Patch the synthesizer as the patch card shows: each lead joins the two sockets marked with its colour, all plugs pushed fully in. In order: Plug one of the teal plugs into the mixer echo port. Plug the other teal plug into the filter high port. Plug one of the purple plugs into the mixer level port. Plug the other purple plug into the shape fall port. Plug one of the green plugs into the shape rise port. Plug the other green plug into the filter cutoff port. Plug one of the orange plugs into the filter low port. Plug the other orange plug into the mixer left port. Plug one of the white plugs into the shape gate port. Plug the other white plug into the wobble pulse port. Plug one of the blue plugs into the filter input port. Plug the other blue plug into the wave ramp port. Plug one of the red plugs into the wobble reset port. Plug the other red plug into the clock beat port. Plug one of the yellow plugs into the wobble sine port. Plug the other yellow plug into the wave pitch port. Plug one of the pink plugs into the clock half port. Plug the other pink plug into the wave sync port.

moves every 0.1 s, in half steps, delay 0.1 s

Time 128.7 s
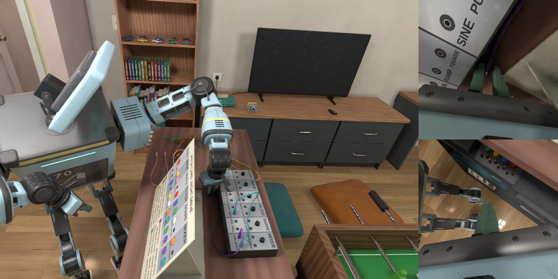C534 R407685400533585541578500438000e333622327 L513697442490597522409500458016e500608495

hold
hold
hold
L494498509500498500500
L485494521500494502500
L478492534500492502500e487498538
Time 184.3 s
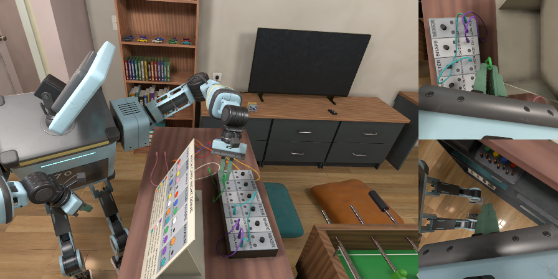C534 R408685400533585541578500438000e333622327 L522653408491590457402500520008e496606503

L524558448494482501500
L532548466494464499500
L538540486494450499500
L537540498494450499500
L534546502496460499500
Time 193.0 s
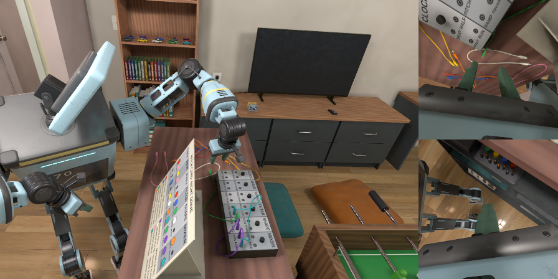C534 R407685400533585541578500438000e333622327 L516667458481590540410500457040e489592497

L478558571529488515500
L484560554522490511500
L488562534515494507500
L494554517507498504500
L499540504e513514489
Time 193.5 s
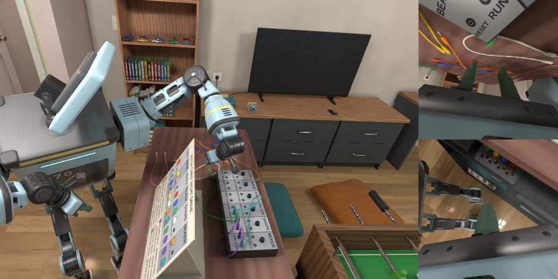C534 R408685400533585541578500438000e333622327 L512684472468577556414500450040e494599496

L500522498
L500506498
hold
hold
L500498502495506497480
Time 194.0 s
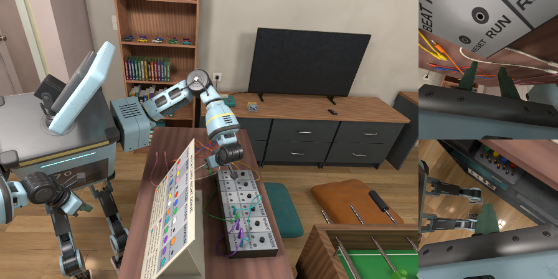C534 R407685400533585541578500438000e333622327 L512688473468577556413500450040e495600494

L500496502487512493500
L499492504478518489500
L499490504472524488500
L500494502468528489500
L500502502470526489500
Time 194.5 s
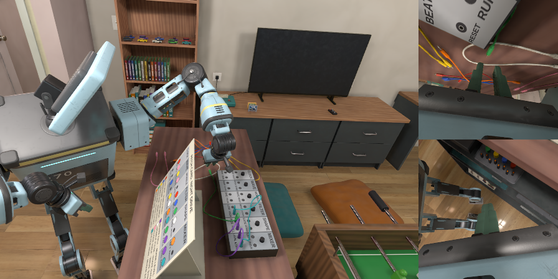C534 R407685400533585541578500438000e333622327 L511686473483588544406500465020e490597505

L500518502479518493500
L500532500490508498500
L500532498496502499500
L500524498
L500512500
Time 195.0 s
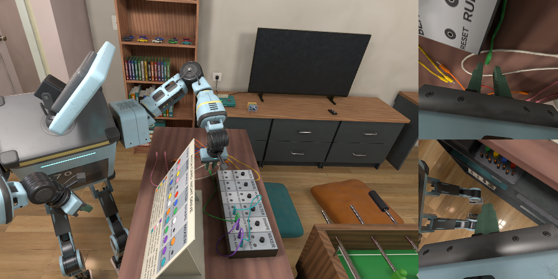C534 R408685400533585541578500438000e333622327 L511692473491594533403500475020e486599514

hold
hold
L502502500500500500497
L502506500
L502510500502500500500
L502512500
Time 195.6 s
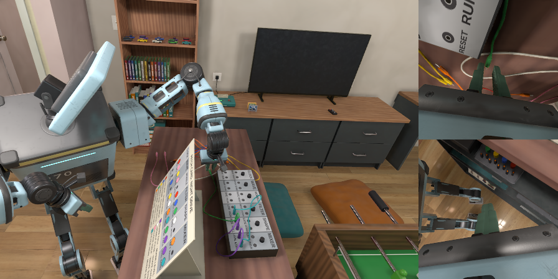C534 R407685400533585541578500438000e333622327 L511694473491594533403500475017e487600514

L502512500e503500495
L500510500
L500508500
L500506500
hold
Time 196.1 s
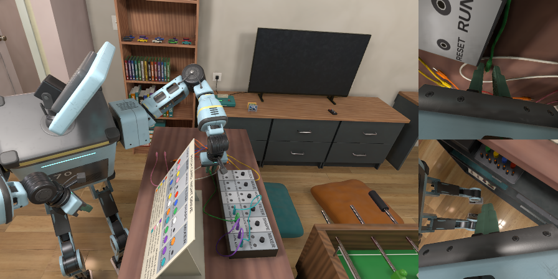C534 R407685400533585541578500438000e333622327 L512696473491594534403500475017e489601513

hold
L500500500500500500483
hold
hold
hold
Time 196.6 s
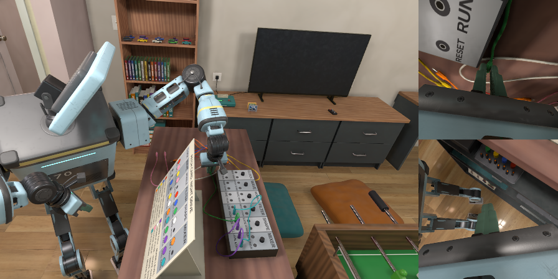C534 R407685400533585541578500438000e333622327 L512697473491594534403500475008e489601513

hold
hold
L488496499500496500500
L476494497498492500500
L464494494498484498500
L456498494500478500500
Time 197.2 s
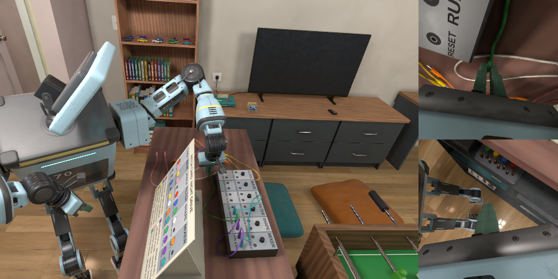C534 R408685400533585541578500438000e333622327 L508696473490594532404500471008e488600513

L460502495500478502500
L474506496500482500516
L486504497500490500500
hold
L500500500
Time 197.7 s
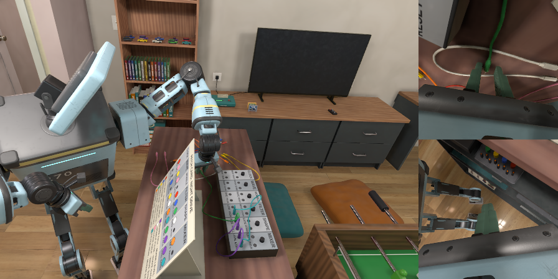C534 R408685400533585541578500438000e333622327 L501697472485594531410500457024e487599513

hold
hold
hold
L500488500504500501510
L500478500509498504500
L502482498524498512500
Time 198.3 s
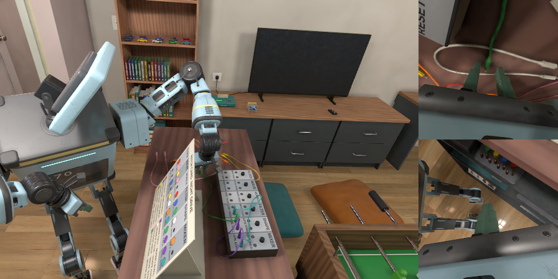C534 R407685400533585541578500438000e333622327 L501695472485593533410500457034e486598513

L504488499537498518500
L505492497540496521500e544516420
L503494497538496521500
L501494496531496515500
L500496498522498511500
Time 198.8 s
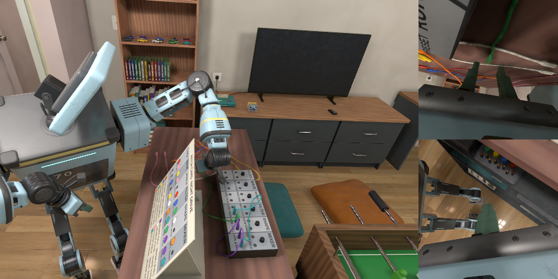C534 R408685400533585541578500438000e333622327 L502692471469574560411500454034e496602496

L500498498
hold
L500500502500500500500
L500500502
L500500500500500500484
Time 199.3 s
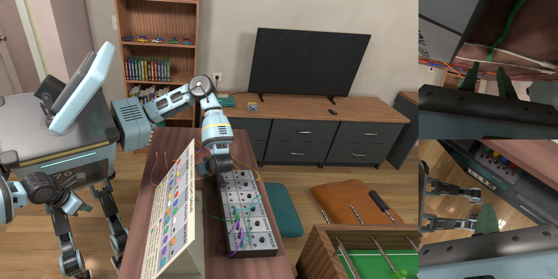C534 R407685400533585541578500438000e333622327 L502691471466568565412500453034e498603490

L502504500
L502508502
L500510502502500500500
L500512502
L500510500
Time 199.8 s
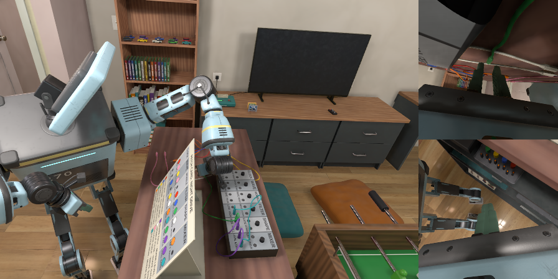C534 R407685400533585541578500438000e333622327 L502694471466568565412500453018e499604489

L500510500
L500510500
L500512500
L500512500
L500510500
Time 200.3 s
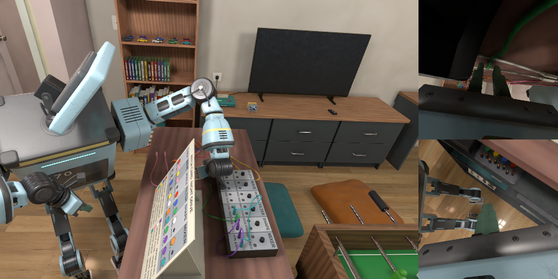C534 R407685400533585541578500438000e333622327 L502696472466568565412500453018e500606488

L500510500
L500500500
hold
hold
hold
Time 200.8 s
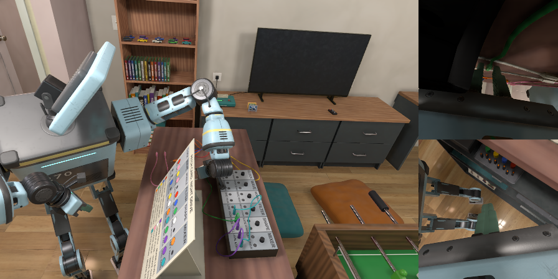C534 R407685400533585541578500438000e333622327 L502697472466568565412500453018e500606488

hold
hold
L500500500500500500482
hold
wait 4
L508484492496500499500
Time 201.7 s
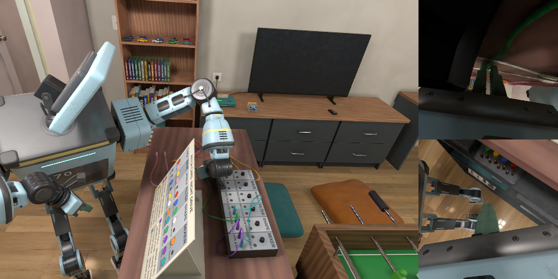C534 R407685400533585541578500438000e333622327 L502697472466568565412500453008e500606488

L516466483493498496500
L525450473489498493500
L532436466485500493500
L537430455476506488500
L539430445467512484500
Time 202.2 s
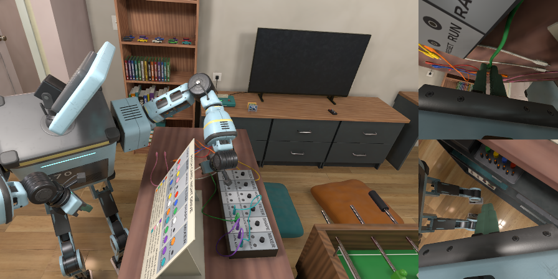C534 R407685400533585541578500438000e333622327 L507686466468574559412500453008e497602491

L537434436459518481500
L534438432453522479500e477484540
L534440430449526480500e482496543
L533440427448526484500e490508543
L531442423447526488500
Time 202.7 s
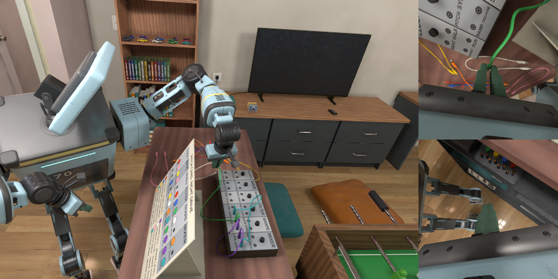C534 R407685400533585541578500438000e333622327 L517668448491596527405500470008e491597502

L531444417447526488500
L529450408449528491500
L524458403452528495500
L521470398455528498500
L521478396459526501500
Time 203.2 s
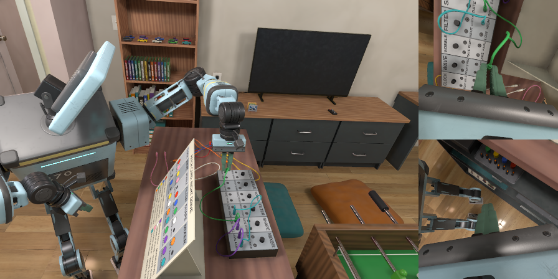C534 R407685400533585541578500438000e333622327 L525653424501598480400500495008e493603506

L525490399458524503500
L532504411458518505500
L546528457462502504500
L559552503467484503500
L559568530473476502500
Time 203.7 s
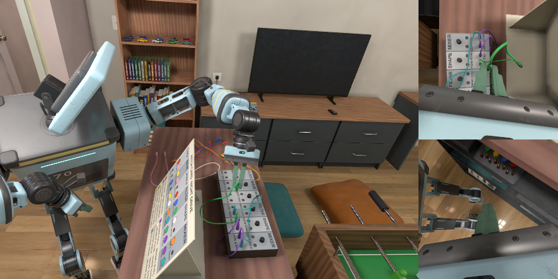C534 R407685400533585541578500438000e333622327 L534652401494583445401500512008e500611499

L550574532479476502500
L535576518488482499500
L520576504496488499500
L509562498500492500500
L502544498
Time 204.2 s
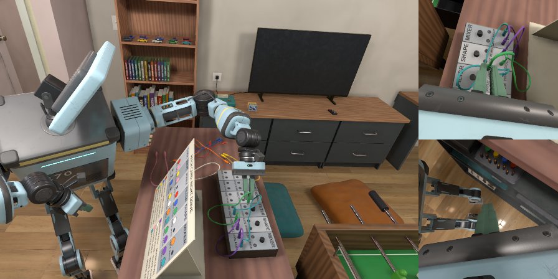C534 R408685400533585541578500438000e333622327 L546672407505573432400500494008e502628509

L502522500500498500500
hold
L500500500
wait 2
L498504500502500500500
L498508500504500501500
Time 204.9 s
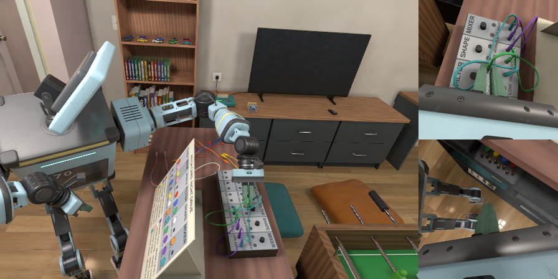C534 R407685400533585541578500438000e333622327 L546678407506573432400500491008e502629509

L498510498
L500510500502500500500
L500512500
L500512500
L500510500
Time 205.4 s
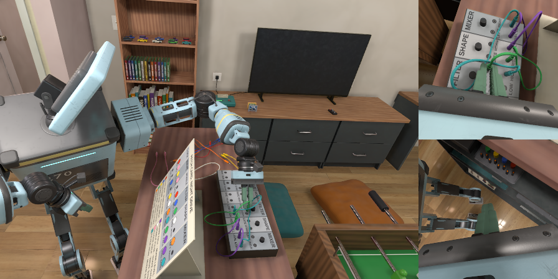C534 R407685400533585541578500438000e333622327 L546681407506575434400500491008e502628508

L500512500
L500516500
L500520500
L500520498
L500500500500500500500
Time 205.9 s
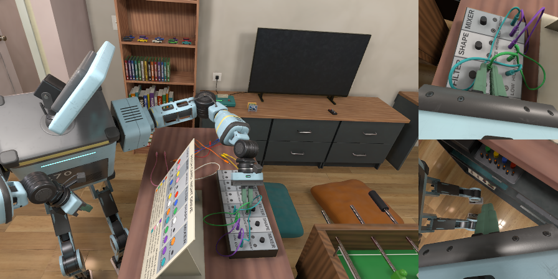C534 R407685400533585541578500438000e333622327 L546682407506574433400500491008e502629508

L500498500502500500500
hold
hold
hold
hold
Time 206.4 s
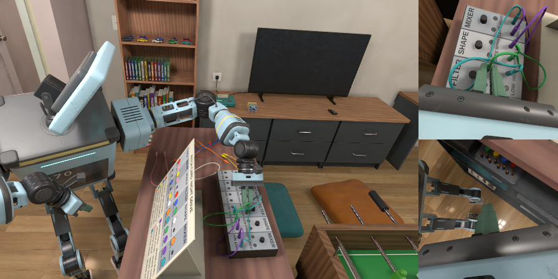C534 R407685400533585541578500438000e333622327 L546682407506575434400500491008e502629508

L498500500500500500500
L498502500
hold
L500504500
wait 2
L500510500502500500500
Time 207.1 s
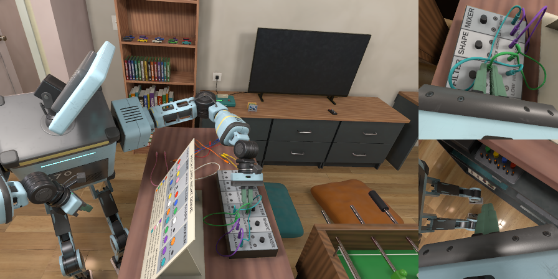C534 R407685400533585541578500438000e333622327 L546682407506575434400500491008e502629508

L500518502
L500526502504500501500
L499532504505500503500
hold
hold
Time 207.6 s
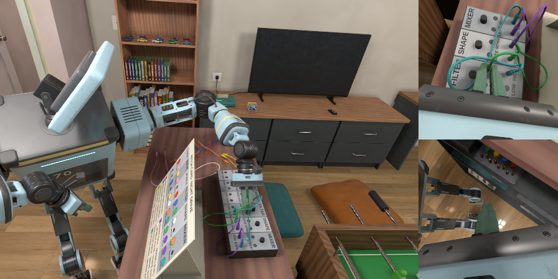C534 R407685400533585541578500438000e333622327 L546683407507574433400501491008e503629507

L499530504
hold
L499530504
L499534504
L499540506
L501546506505500503500
L501550506
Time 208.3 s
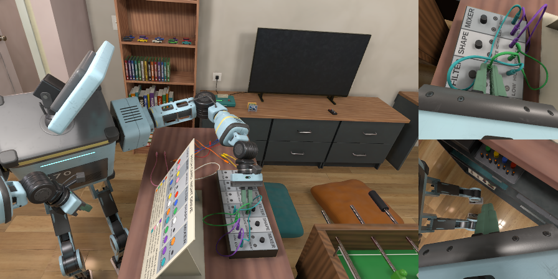C534 R407685400533585541578500438000e333622327 L546683407507573432400501491008e503630508

L501546506
hold
hold
L499530506
L499518506510500502510
L499516506508500502509
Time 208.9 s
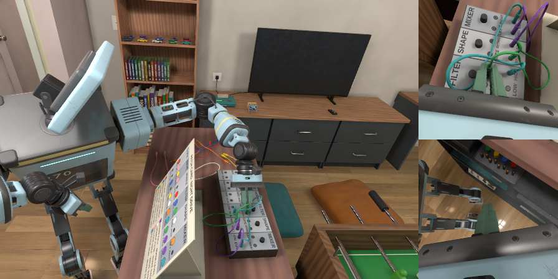C534 R407685400533585541578500438000e333622327 L546684407507573432400501491008e503631508

hold
L503512505506500501500
hold
L503512505
hold
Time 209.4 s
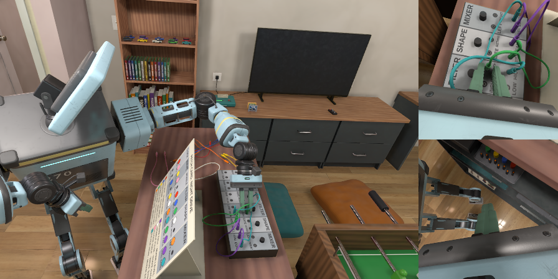C534 R407685400533585541578500438000e333622327 L546685407506575434400501492017e503630508

hold
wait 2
L503494513507498504500
L501472523511498505500
L500442529514500503500
L498424534518500502500
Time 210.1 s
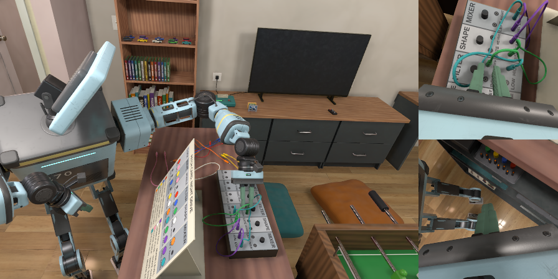C534 R408685400533585541578500438000e333622327 L546680410505578438400499491017e502629509

L497420534518500502500
L497426532516500502500
L499442524514500501500
L498458518510500500500
L500478508
